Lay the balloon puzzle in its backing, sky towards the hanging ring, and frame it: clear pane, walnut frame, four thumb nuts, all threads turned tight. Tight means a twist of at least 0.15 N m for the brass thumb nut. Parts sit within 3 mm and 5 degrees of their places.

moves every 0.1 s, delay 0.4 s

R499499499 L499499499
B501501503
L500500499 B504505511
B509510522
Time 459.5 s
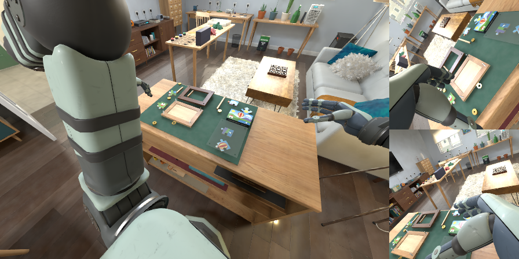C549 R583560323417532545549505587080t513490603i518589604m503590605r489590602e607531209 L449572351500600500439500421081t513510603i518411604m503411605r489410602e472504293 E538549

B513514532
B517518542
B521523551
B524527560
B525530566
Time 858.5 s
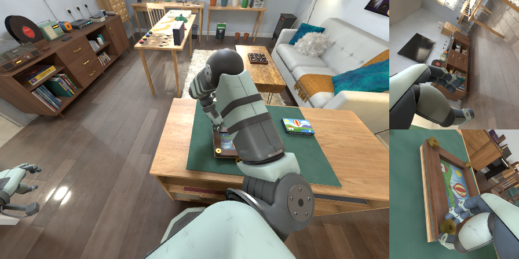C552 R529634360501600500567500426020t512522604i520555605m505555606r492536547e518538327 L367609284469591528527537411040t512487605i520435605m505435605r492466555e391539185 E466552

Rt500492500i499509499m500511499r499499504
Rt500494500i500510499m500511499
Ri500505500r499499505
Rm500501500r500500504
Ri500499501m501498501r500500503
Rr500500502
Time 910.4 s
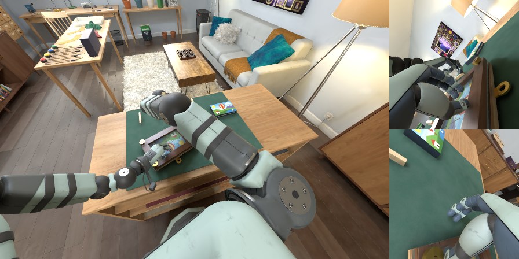C552 R487633365500600500598500483042t496511599i520565606m505566605r491534556e488559315 L470633321532582547455557431011t514471604i520448605m505448605r492466556e405556259 E466552

R501485501500499500500t512499502 Lt495514502
R500478500500492500500t506498501i500501500m500501500
R498481499500475500500t500498500
R495487499500461499500t497498499
R493494500500455499500i500501500 Lt494514502
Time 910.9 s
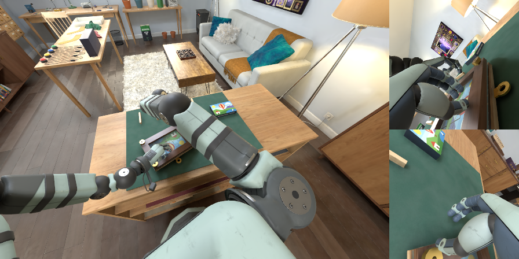C552 R487632366500600500599500483038t512514604i520565606m505566605r491534556e488559315 L470633321532582547455557431012t514472604i520448605m505448605r492466556e404557259 E466552

R492498500500453500500
R492500500500454501500t499500500
R492500500500454500500 Lt494514502
R492500500500454500500
R492500500499454500500 Lt494515502
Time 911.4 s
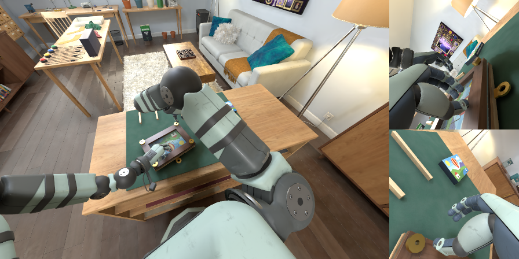C552 R484624366501600500591499542042t514512604i520566606m505566605r491534556e493541312 L470632321532582547455557431012t514472604i520448605m505448605r492466556e404557259 E466552

R493500501499454500500
R493500501500454501500e526485505
R492500500500453501500e530489509
R492501500500456500500
R494507501500464500500 Lt494515501
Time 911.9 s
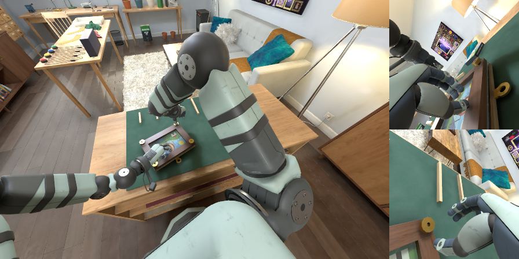C552 R479624366501600500525500597042t513512604i520566606m505566605r491534556e504526310 L470632321532582547455557431012t513472605i520448605m505448605r492466556e404557259 E466552

R496510501500474500500
R498507500500487500500 Lt494515501
hold
hold
R500500500500500500500
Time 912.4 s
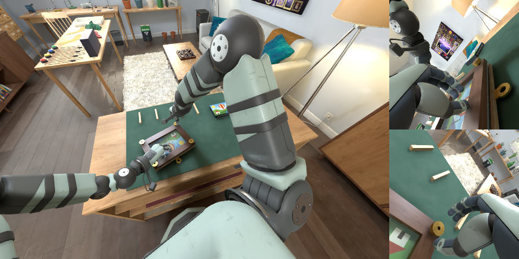C552 R475626366500600500451500587042t513512604i520566606m505566605r491534556e519522316 L470632321532582547455557431012t513473605i520448605m505448605r492466556e404557259 E466552

Lt493516501
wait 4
R499501499
Lt493516500
R500500500
hold
R500500500
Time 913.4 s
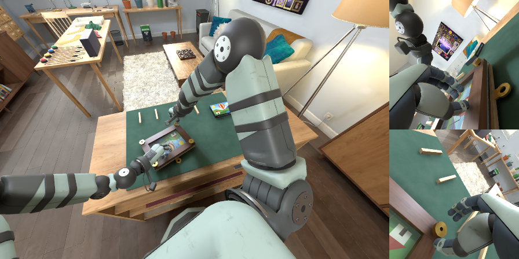C552 R475627366500600500445500584042t513512604i520566606m505566605r491534556e521523318 L470632321532582547455557431013t513473604i520448605m505448605r492466556e404557259 E466552

R500504501 L499504500t494515502
R501509502t500501500i500499500m500499500 L500503499t494514502
R501512502t500505500i500495500m500496500 L500502499
R501512500m500495500 L501501499
R501508499t500505500i500494500m500495500 L500501498t496512502
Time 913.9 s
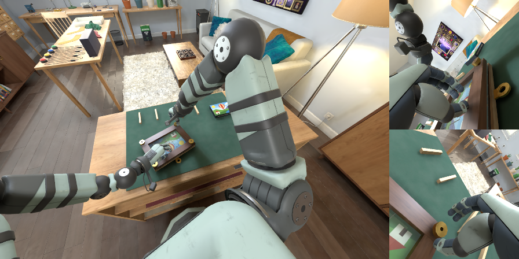C552 R475628366500600500445500584042t513512604i520566606m505566605r491534556e521523318 L470633321532582547455557431014t513474603i520448605m505448605r492466556e404557259 E466552

R500503499t500504500i500494500m500495500 Lt497510502
Rt500504500i500494500m500495500 Lt498509502
Rt500504500i500494500m500495500 Lt499508502
Rt500504500i500494500m500495500
Rt499504500i500494500m500495500 Lt500508501
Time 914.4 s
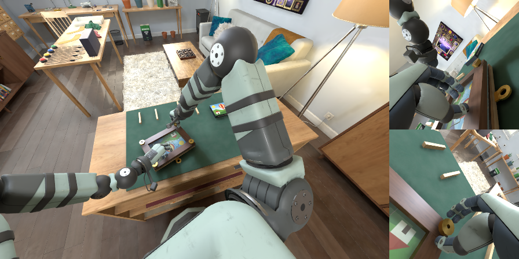C552 R475633366500600500445500584033t513516604i520562606m505562605r491534556e519527320 L471632321532582547455557431016t510476604i520448605m505448605r492466556e405556259 E466552

Rt500499500i500499499m500495500 Lt500508501
Rt500502500i499496499m500499500 Lt500507501
Rt501512497i498492498m500496498r500500499 Lt501507501
Rt502521494i498488497m499493496r500500497
Rt502524492i498487496m499490496
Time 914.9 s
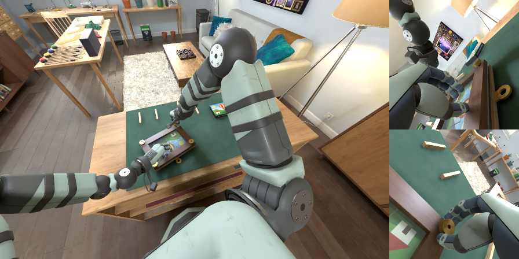C552 R475633366500600500445500584021t513520605i521554606m505555605r491534556e519527320 L471632321532582547455557431015t510475605i520448605m505448605r492466556e405556259 E466552

Ri498487495 Lt501507500
Rt503521493i498486495r500500498 Lt502506500
R501499498t503516496i498489497m500494498r500500498 L501502499
R501498498r500500498
Rt502517495i498488496m501493497r500500498 Lt502505501
Rt502519494i498486495m500492496r500500498
Rt503521493i498485495m500490496r500501498 Lt502504501
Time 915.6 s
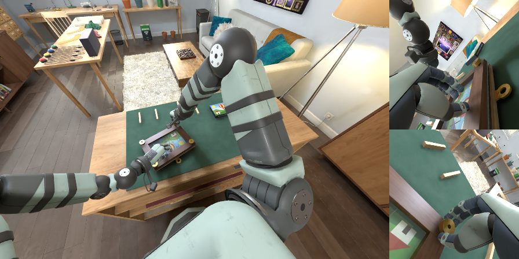C552 R475633366500600500445500584018t512523604i520554606m504553605r491534552e519527320 L471632321531582547455557431015t511475604i520448605m505448605r492466556e405556259 E466552

Rt503522492m500490495r500501498
R503499499500501500500i497485495m500490496r500501498 L501501499500501500500t503503501
R506499499500502500500 L502501500500503500500
R509499500500504500500 L503501501500504500500t503502501
R512499501500506500500 L503502502499505500500
R516499502500507500500 L504502503499507500500t501501501
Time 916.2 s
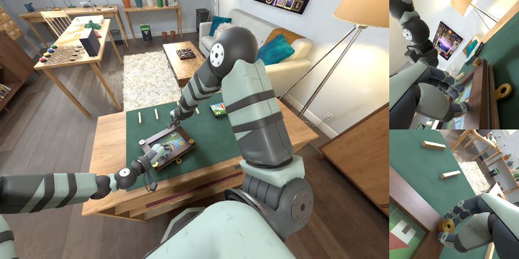C552 R476633366500600500445500584017t513523604i521554606m505553605r491535548e520526320 L471632320531582547455557431015t512475604i520448605m505448605r492466556e405556259 E466552

R517499502500508500500 L504501505500508500500
R517499503500508500500 L504501505500508500500
R516499502500508500500 L504501504500507501500t499502501
R515499501500507500500 L503501503500506501500t498502501
R513499501501506499500 L503501503500505500500
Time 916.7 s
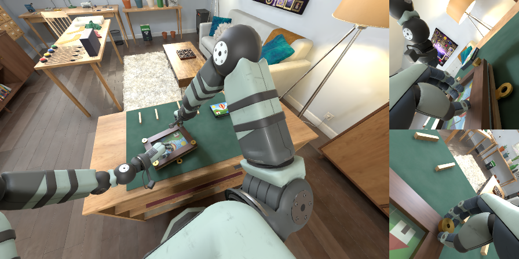C552 R481633366500600500453500588017t513523604i521554606m505552605r491536547e521526320 L472632322536582543448557436014t515474605i520448605m505448605r492466556e406555260 E466552

R510499501501504499500 L502501502500504500500t497503500
R506498500500503500500t502520493m500493497r500501499 L502502501500503500500
Rt501516495i497487495m500495498 L501504500t498503500
Rt502519494i497486495m500494497 L501505500t498504501
R502499500t502521493i497484495m500493497 Lt497505501
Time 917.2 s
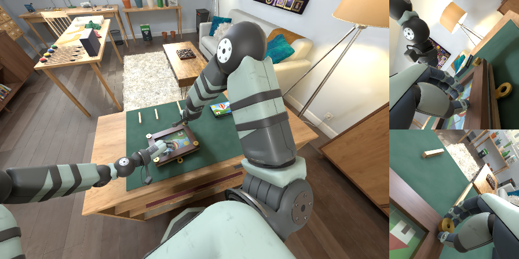C552 R488633367500600500464500593017t513523604i521554606m505552605r491536547e523525319 L474632324541582539441557442013t514473605i520448605m505448605r492466556e407556261 E466552

Rt502522492i497484494m500492496
Lt497507501
Lt498508501
Rt503528488i497481492m499489495
Rt504531486i497479491m499488494 L501504500t497509502
Rt504532486 L501505499
Rt504531486m500488494 Lt497510502
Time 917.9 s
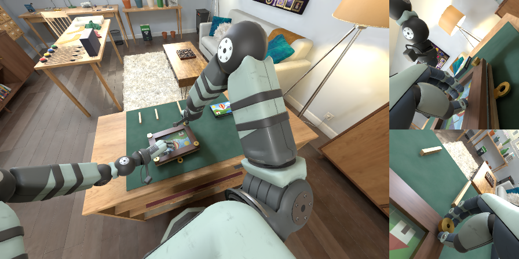C552 R489633367500600500466500594017t513523604i520554606m505552604r491536546e524524320 L474633324542582539440557444011t513471603i520448605m505448605r492466556e408556262 E466552

Ri498478491 L500505500
Lt498511502
Lt498512502
R500498501500504500500
R500498501500514500500 Lt498513503
R500498500501523500500
R500499500501527500500t506531485i489481491m500489495 Lt498513503
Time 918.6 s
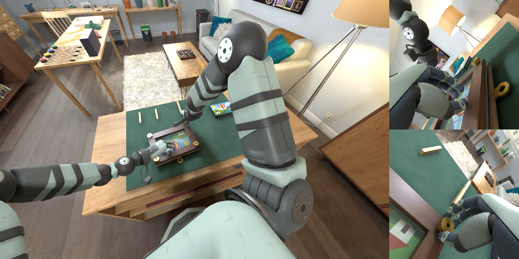C552 R489634367500600500466500594014t513524604i526552606m504550604r491536546e523525320 L474633324542582539440557444010t513470603i520448605m505448605r492466556e408557262 E466552

R500499501501524500500 Lt498514502
R501498501500513500500t511531486m500487494
Lt497515502
Rt515531486 Lt497516502
Lt497516502
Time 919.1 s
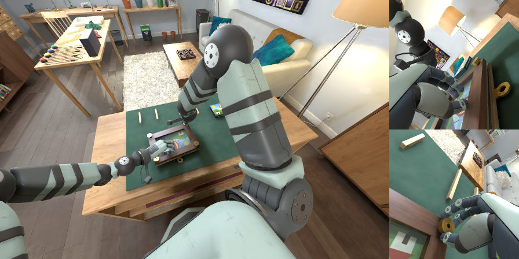C552 R488634367500600500495500600013t508525604i526549605m504552604r491536546e515526317 L474633325542582539440557444010t513470604i520448605m505448605r492466556e408557262 E466552

R502499500500502499500t516532485 Lt497516502
R501499500500508499500 Lt497516502
R501499500500510500500 Lt497516502
R501499500500506500500t516532484i494479490 Lt497517502
hold
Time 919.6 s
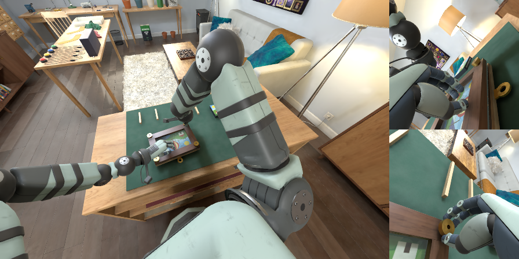C552 R488633367499600500506500600014t506524604i522551605m505552604r491536546e513526316 L474633324542582539440557444011t513471604i520448605m505448605r492466556e408557262 E466552

Rt517533484
Rm500489495 L500506499t497517502
R501499500500504500500
R500499500500512500500 Lt497517502
R499499500500516500500
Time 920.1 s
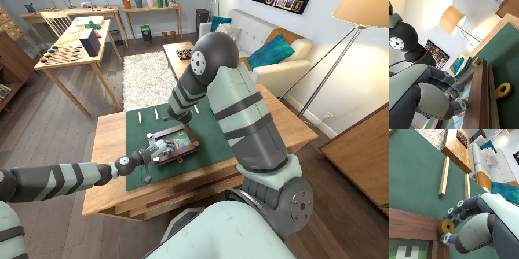C552 R488633367500600500515500599015t508523604i521552605m505551604r491536546e510527316 L474633325542582539440557444012t513472604i520448605m505448605r492466556e408557262 E466552

R499499500500511500500 Lt498518502
hold
Rt515534483m499490495
hold
R499499500500504500500
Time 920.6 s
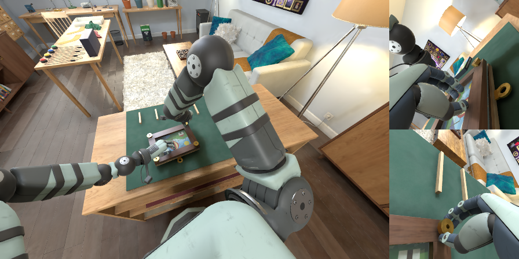C552 R488633367500600500528500596016t510522604i520552606m505550604r491536546e507529315 L474633325542582539440557444012t512472604i520448605m505448605r492466556e408557262 E466552

R499499500500515500500
R499499500500524500500
R500499500500528500500
R500499500500524500500
R501499500500513500500
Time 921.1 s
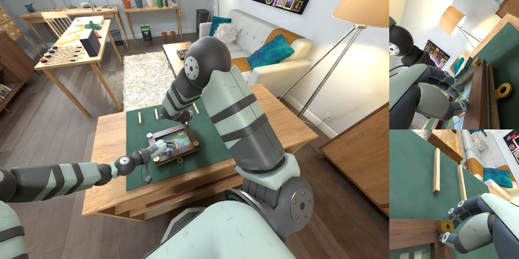C552 R488633367500600500533500594016t510523604i520552606m504550604r491536546e506529315 L474633325542582539440557444012t512472604i520448605m505448605r492466556e407557262 E466552

Rt493519491i498485494m500485493 Lt497518502
Rt491506499m500487494
R497499494500500500500 Lt496517502
Rt491508497i497486494m501487494
Rt490509496i496486494 Lt496517502
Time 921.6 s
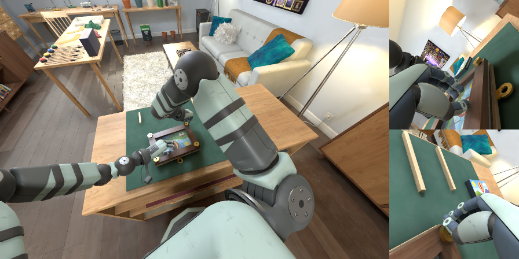C552 R489633368500600500566499575000t526547594i518545603m504548603r491536546e501535314 L474632324542582539441557444013t514473604i520448605m505448605r492466556e408556261 E466552

Ri497485493m500486493
Rt493507497i500484493m497487494
Rt491500500i499489496m499491496r500501499 Lt496516502
R499499499500500500500t489493503i498494499m501495498r500501498 L499499499500500500500
R499499499t488486505i499498501m499499500
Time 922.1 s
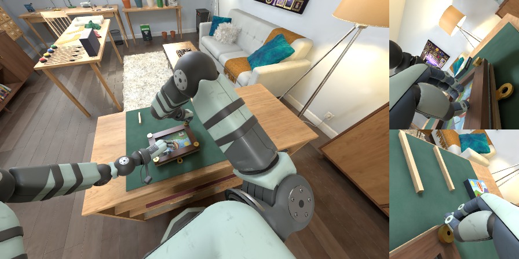C552 R489633368501600501568499574000t524549596i516545604m507546604r491536546e501535314 L474632324542582539440557444013t513474604i520448605m505448605r492466556e407556261 E466552

Rt489485505i501500501m499502501r500500501 Lt497513501
Rt490487504r500499503 Lt497510501
Rt490490503m500500499r500499504 Lt498509501
Rt492500500i499493498m500495497r500498504 Lt498508501
Rt494512495i497487494m499489494r500499502 Lt498507500
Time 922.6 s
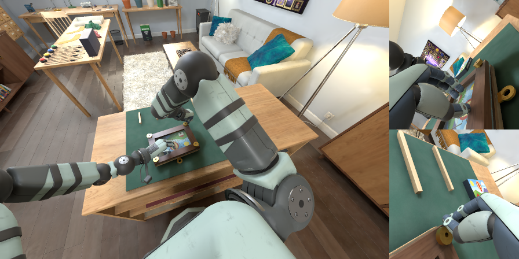C552 R490633369501600502568498573000t524543598i517543605m505544604r491537545e501535315 L474631324543582539441558444018t512478606i520448605m505448605r492466556e407556261 E466552

Rt496518491i497483491m499487493r500500499 Lt498507500
Lt498506500
Rt496515492m500490494 Lt498505500
Rt495513494 Lt498504500
Rt493505499i498494496m500499498r500499502 Lt499503500
